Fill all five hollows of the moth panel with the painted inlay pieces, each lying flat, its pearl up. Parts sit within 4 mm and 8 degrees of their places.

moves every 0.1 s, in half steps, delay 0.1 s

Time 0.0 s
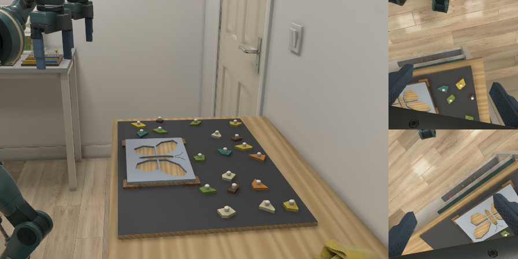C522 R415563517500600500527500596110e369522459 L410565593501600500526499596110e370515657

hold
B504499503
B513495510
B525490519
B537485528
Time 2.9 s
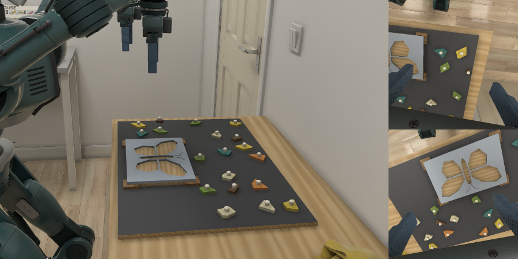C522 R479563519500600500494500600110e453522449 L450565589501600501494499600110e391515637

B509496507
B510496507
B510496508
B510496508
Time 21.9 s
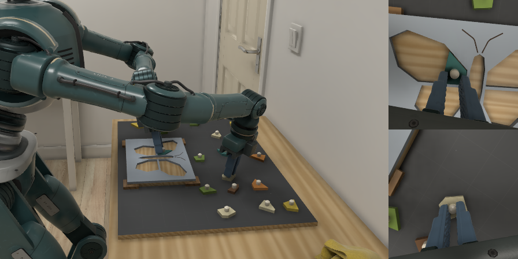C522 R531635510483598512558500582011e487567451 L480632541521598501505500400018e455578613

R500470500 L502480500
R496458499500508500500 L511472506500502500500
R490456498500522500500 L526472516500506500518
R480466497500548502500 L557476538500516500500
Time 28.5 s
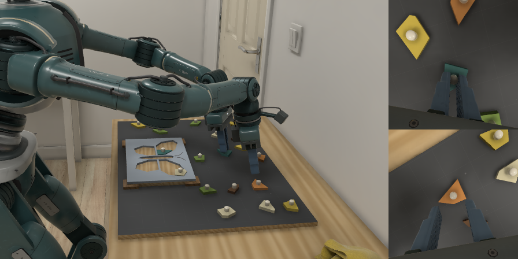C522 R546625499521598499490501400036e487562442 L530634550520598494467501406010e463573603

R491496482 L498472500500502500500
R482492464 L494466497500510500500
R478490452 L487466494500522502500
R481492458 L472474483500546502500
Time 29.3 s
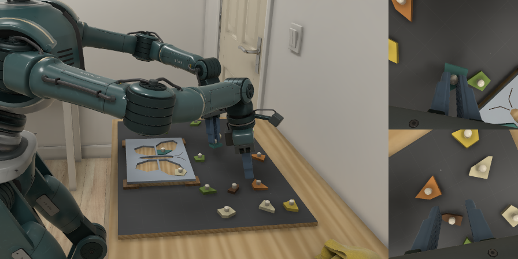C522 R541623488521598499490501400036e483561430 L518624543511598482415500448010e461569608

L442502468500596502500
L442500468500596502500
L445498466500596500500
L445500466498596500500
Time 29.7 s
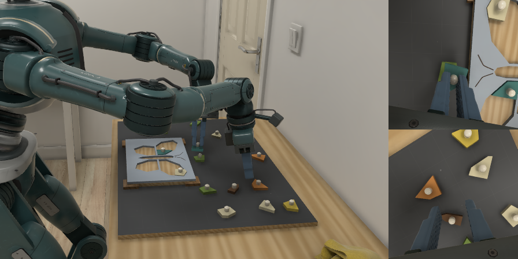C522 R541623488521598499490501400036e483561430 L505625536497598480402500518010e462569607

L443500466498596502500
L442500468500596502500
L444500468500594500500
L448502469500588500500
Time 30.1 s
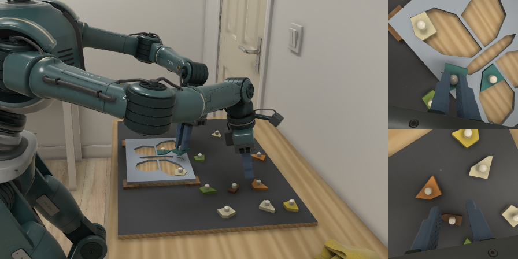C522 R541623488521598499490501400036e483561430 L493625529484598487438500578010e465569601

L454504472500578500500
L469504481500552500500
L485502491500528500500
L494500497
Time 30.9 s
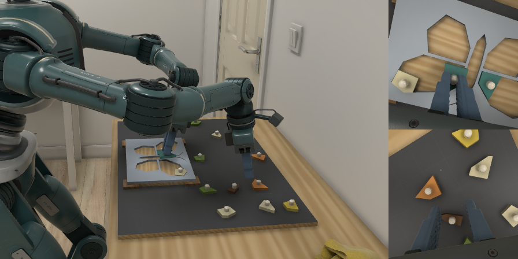C522 R541623488521598499490501400036e483561430 L486626525479598495476500597010e467569596

L503506496
L503510494
L501514494
L501518496
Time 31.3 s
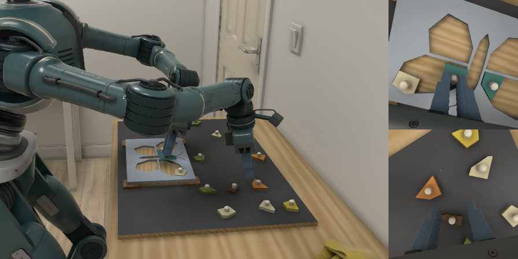C522 R541623488521598499490501400036e483561430 L486628524480598495476500597010e467570594

L500518500
L499514504
L499510506
L497508504
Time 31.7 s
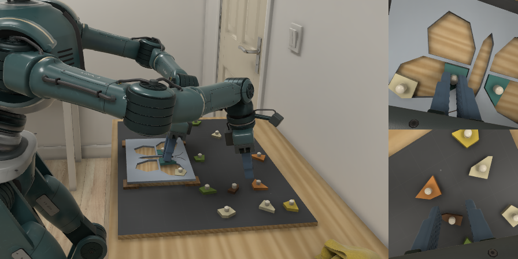C522 R541623488521598499490501400036e483561430 L486631524480598495476500597010e467571595

L498506502
L500502500500502500510
L500502500500502500507
hold
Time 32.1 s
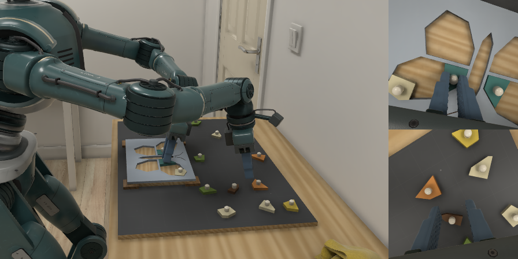C522 R541623488521598499490501400036e483561430 L486632524480598495477500597017e466572595

hold
R502500502500498500500 L500498500
R505502507500494500500 L500488500
R508502515500488500500 L502478502500498500500
R515506531500474500500 L508474512500494500500
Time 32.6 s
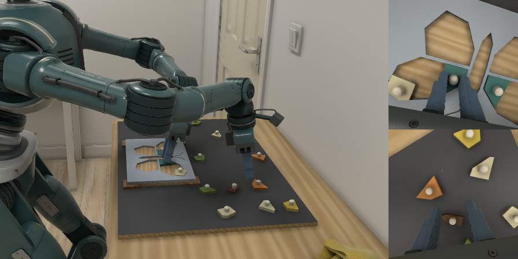C522 R542623489521598499493501400036e484561432 L486630524480598495477500597017e467571595

R523510542500464500500 L516474527500488500518
R520510538500470500500 L535478555500476500500
R512504524500482500500 L555486582500462500500
R504502511500492500500 L568492601500452500500
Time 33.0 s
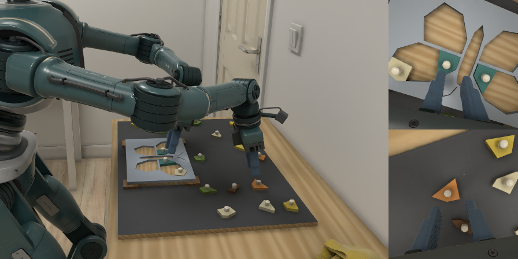C522 R546625497520598503515500401036e486562439 L491625533481598492463500593032e464568604

R502500502 L571496609500450500500
L573498612500450500500
L573498612502450500500
L573498612502448498500
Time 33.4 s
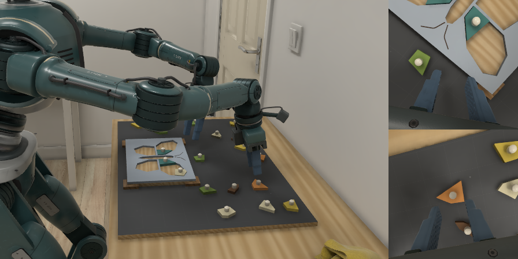C522 R546625498520598504517500401036e486563439 L507624557485598485431500573035e458566615

L571496609500450498500
L566498600500454500500
L558498589502458500500
L539500559502472498500
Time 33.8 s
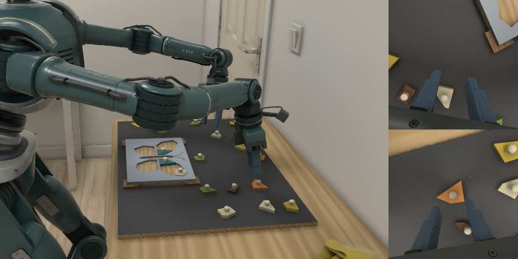C522 R546625498520598504517500401036e486563439 L521623580490598480410500543035e457565617

L521500532502486498500
L508500512
L504500503500498500500
L500500498
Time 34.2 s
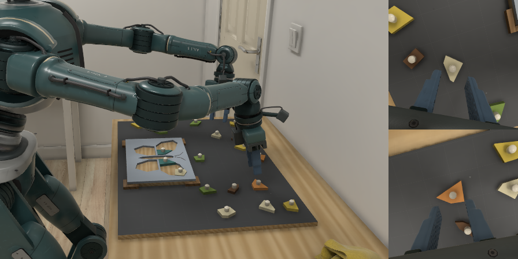C522 R546625498520598504517500401036e486563439 L526623586493598480406500534035e457565617

hold
hold
R504506501
R510514502500500500488
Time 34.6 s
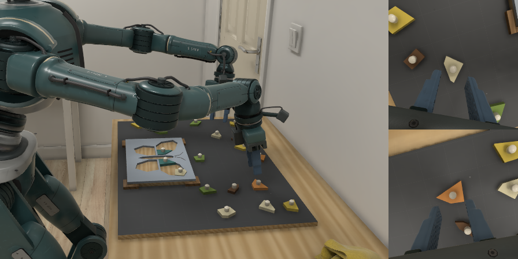C522 R546625498520598504517501401036e486563439 L526623586493598480406500533035e457565617

R513528504
R513538504
R508540501
R504536501
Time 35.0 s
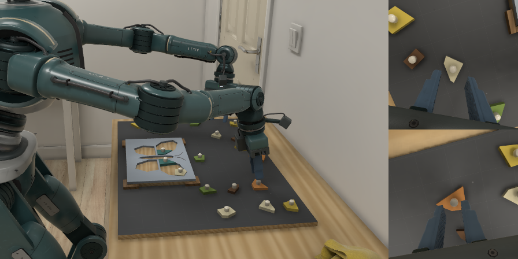C522 R549631498520598504517501401024e486566443 L526623586493598480406500533035e457565617

R502522498
R500508498500500498476
hold
R500500500500500500500
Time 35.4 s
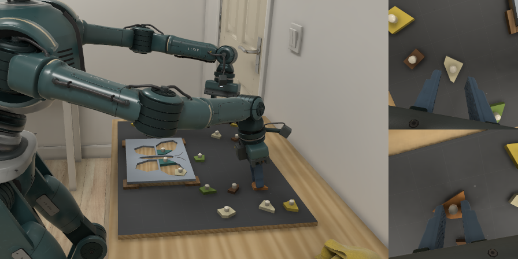C522 R549635498521598504517500401014e486568443 L526623586493598480406500533035e457565617

hold
R500498500
R500484500
R498468502500498500500
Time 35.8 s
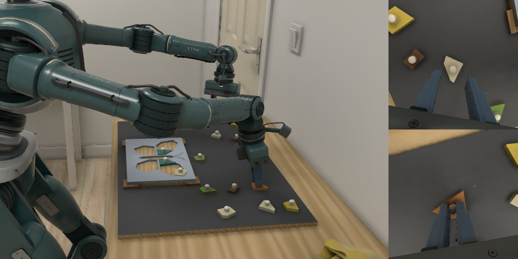C522 R549635498521598504517500401011e486567443 L526623586493598480406500533035e457565617

R489458506500492500500
R474456512500484500500
R442466529500466500500
R413478544500448500500
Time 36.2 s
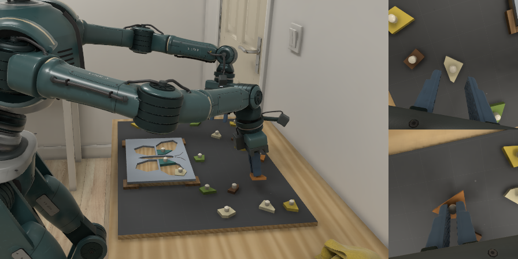C522 R545626500521598506526500403011e486563438 L526623586493598480406500533035e457565617

R396490554500436500500
R389496556500430500500e496492485
R385500558500430500500
R385500558500430502500
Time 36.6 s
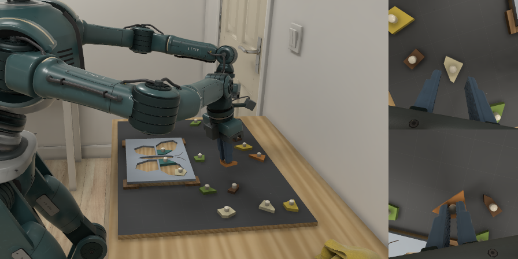C522 R522624512516598514568500427011e485562435 L526623586493598480406500533035e457565617

R385502560500428502500
R387500558500428500500
R387500558502430500500
R387500558502432500500
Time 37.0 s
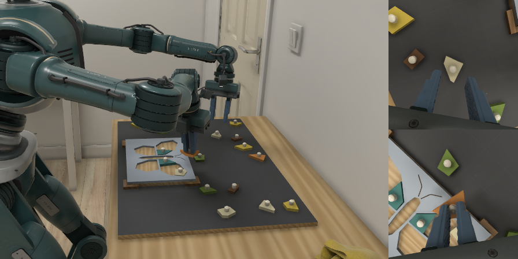C522 R498624525506598520596500472011e486563440 L526623586493598480406500533035e457565617

R393506555500436502500
R409510548500442502500
R438510532500460500500
R467506517502480500500
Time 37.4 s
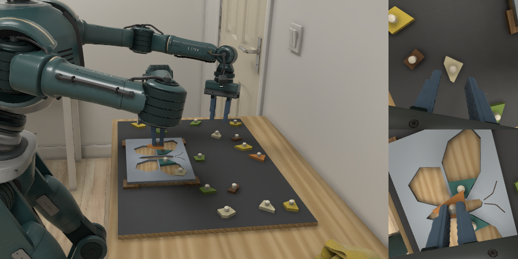C522 R476626536496598520598501518011e488565451 L526623586493598480406500533035e457565617

hold
R498500502500498500500
hold
hold
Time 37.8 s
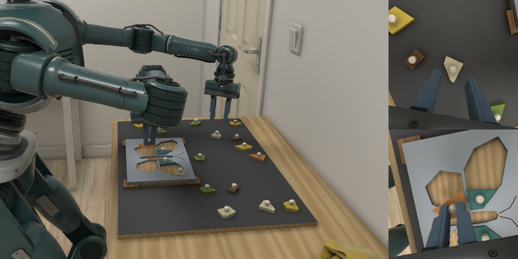C522 R473626538495598520597500523011e488566452 L526623586493598480406500533035e457565617

hold
hold
R500506500 L500504500
R500514502 L498510498500500500488
R500520502 L499520496
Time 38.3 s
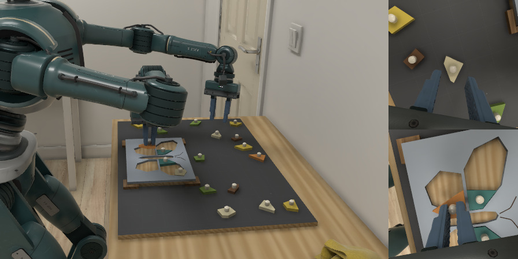C522 R474628538495598520597500523011e488566452 L526624586493598480406500533035e457565617

R500520502 L497526493
R500518500 L497530493
R500516500 L499532496
R500514498 L500528500
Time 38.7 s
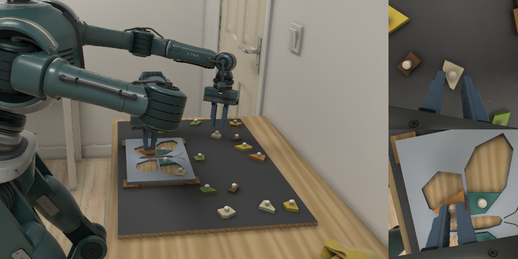C522 R474632538495598520597500523011e487569453 L525630585493598480406500533023e457568615

R503512496 L500524500
L500514500
R502502498500502500510 L500506498500500498477
R500500500500500500507
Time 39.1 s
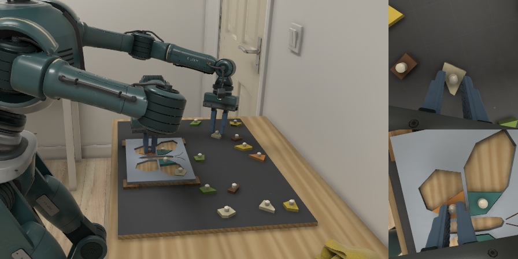C522 R474633537495598520597500523017e487569452 L525634585493598480406500533022e457569615

R500500500500500500500
hold
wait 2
R500498500 L500498502
R500486500 L500486500
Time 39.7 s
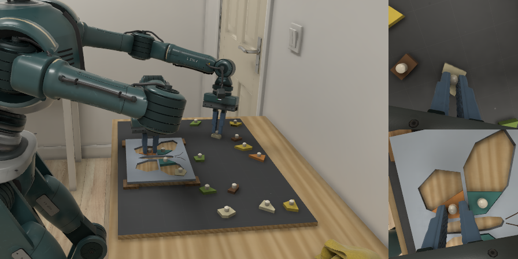C522 R474633537495598520597500523018e487569452 L525634585494598480406501533010e457569615

R502472498 L500472500
R513464496502506500500 L500464500
R530464493502516500518 L500466500
R563472484504536501500 L494474497500492502500
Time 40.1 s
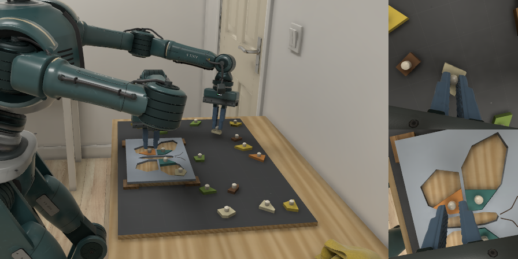C522 R476627537496598521598500519018e488566450 L525628585494598480406501533010e457567617

R597482476506554501500e496482461 L487484492500478502500
R616492471506564501500e494488461 L471494481500454500500
R627496469506568499500 L456500472500432500500
R629498467509570497500 L447500467500418500500e457494550
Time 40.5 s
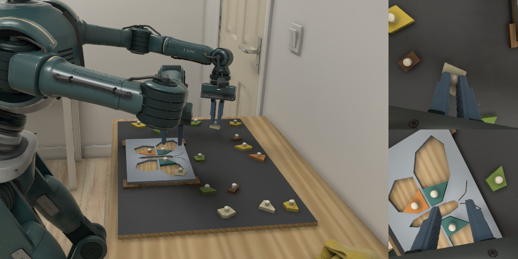C522 R497624531505597525598501478036e487564442 L521625582498598479400500509010e451566624

R632498465507570495500 L443500462500410500500
R632498465507570495500 L442498462500408500500
R629496467507570495500 L442500462500406502500
R621498470505566495500 L442500462500406502500
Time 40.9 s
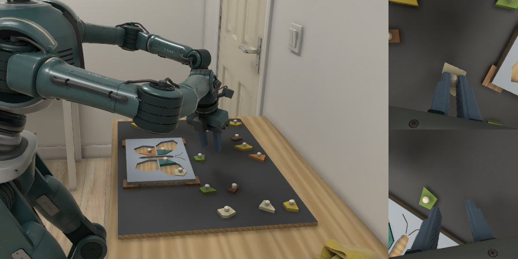C522 R526623524521595524573501432036e486564441 L508625574512598483416501445010e444565631

R606498473503558494500 L442500462500406500500
R572500482501540494500 L442500462500408500500
R538500490501520496500 L442500460500408500500
R515500496500508498500 L444500460500406500500
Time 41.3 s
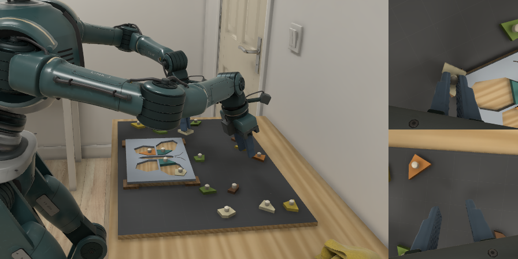C522 R545622518532593516543501410036e487564446 L496625566520598494470500405010e444568631

L445500462500406502500
L447500465500414502500
L452502470500424500500
L469504479500446500500e519514473
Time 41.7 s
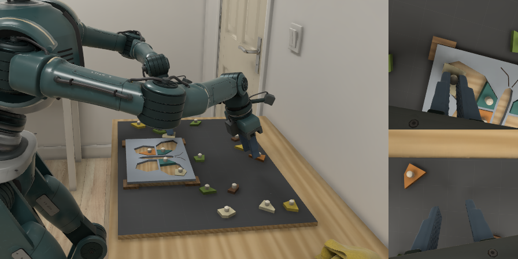C522 R546622518533593516541501409036e487564446 L484625558519598507535500406010e449574623

L484502489500470500500
hold
hold
hold
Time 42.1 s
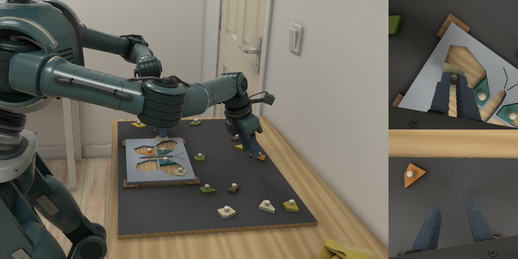C522 R546622518533593516542501409036e487564446 L481625556518598511553500415010e450574622

L502506498
L504512499
L502518498
L500520500
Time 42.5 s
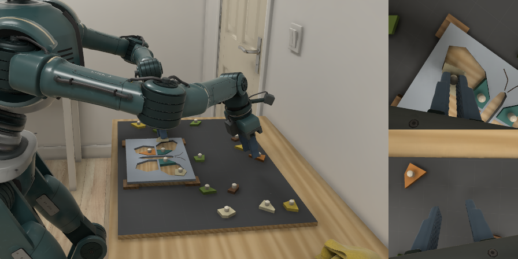C522 R546622518533593516542501409036e487564446 L481628555518598511553500415010e450575621

L500518500
L500516500
L498512500
L498508502
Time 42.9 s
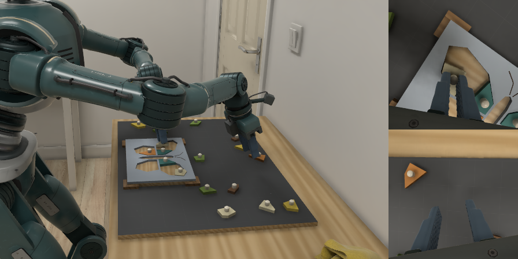C522 R546622518533593516542501409036e487564446 L481631555518598511553500415010e450577621

L498506502
L498504500500500500510
L500502500502500500507
hold
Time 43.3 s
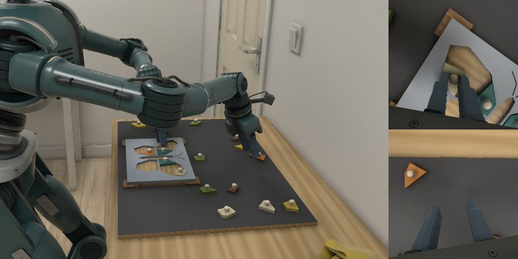C522 R546622518533593516542501409036e487564446 L481632556518598511553500415017e450577621

L500500500500500500500
R502500502 L500498500
R503500509500496500500 L500490500
R507500519500492498500 L500478502
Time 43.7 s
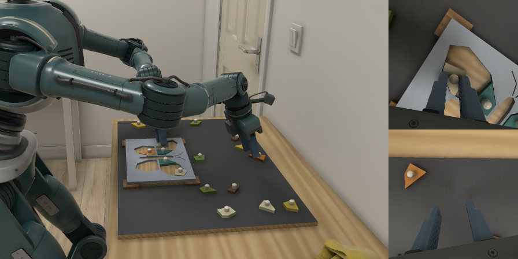C522 R546622519533593516543501410036e487564447 L481631556518598511553500415017e450577621

R515502545501486496500 L498472514500498500500
R525506571503478494500 L494472534500496500518
R526508586505472493500 L488478571500490500500
R525508581505472493500 L483484603500486502500
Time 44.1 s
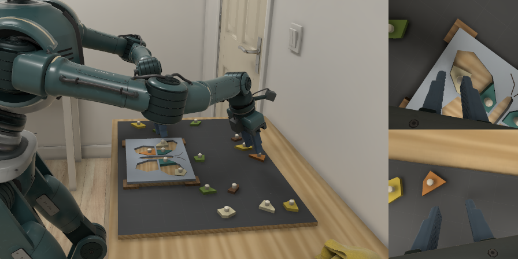C522 R551624532533592523556501417036e488566459 L480625564518598512556500417031e445573628

R519504556503480494500 L479490616500484502500
R511502530 L480494608500484500500
R504502511500496498500 L485496575500488500500
R502500502 L493498539
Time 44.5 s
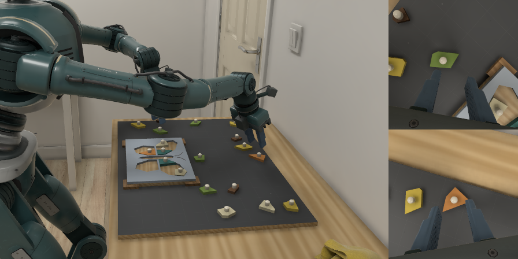C522 R553624540533591527564500423036e487567468 L475624585516598513564500424035e427568641

L497500516502498500500
hold
hold
hold
R506506503
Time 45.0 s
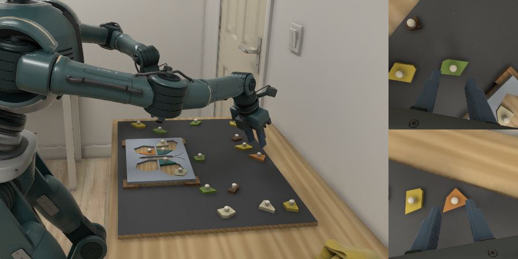C522 R554624540533590527564500423036e487567468 L475624587516598514565500424035e425567642

R509514508500500500488
R512528512
R516538513
R511540510
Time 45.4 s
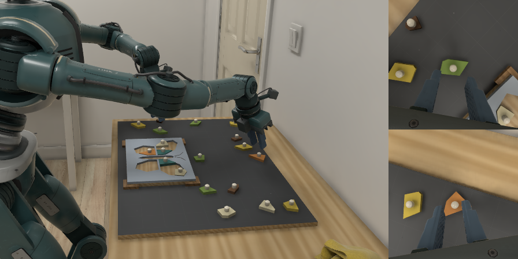C522 R556629542533591527564500423024e486569475 L475624587516598514565500424035e425567642

R504534503
R500522500 L500500500
R500508500500502500476
hold
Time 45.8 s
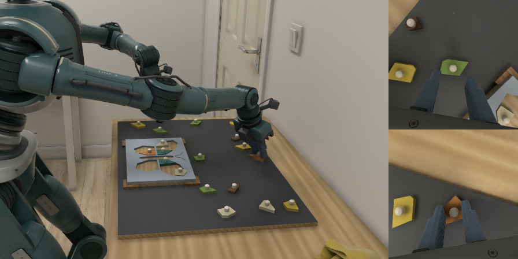C522 R557635543533590527564500423023e485571477 L475624587516598514565500424035e425567642

R500500500
hold
R500498500
R500484500
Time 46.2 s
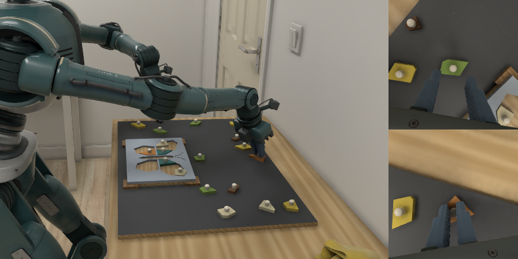C522 R557635543533591527564500423011e485571477 L475624587516598514565500424035e425567642

R498466500
R488456496500498500500
R473458491500494500500
R446468485500490500500
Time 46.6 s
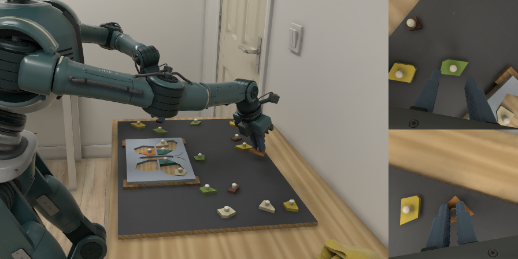C522 R555627542533590527564500424011e487568471 L475624587516598514565500424035e425567642

R418478478500486500500
R395490474500482502500
R383496472502480502500
R377500469500480502500e491498419
